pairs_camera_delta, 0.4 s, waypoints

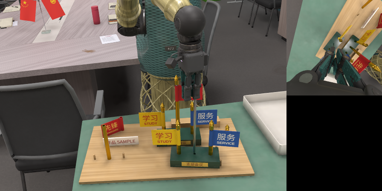R 150 -6 970, 8 87 48, -25 -45 86, 6. Base. Camera 765, -8 -87 -48

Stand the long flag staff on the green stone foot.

position x=+1 y=+6 z=+5 grip=-6 | base forward=+0 left=+0 turn_left=+0.0
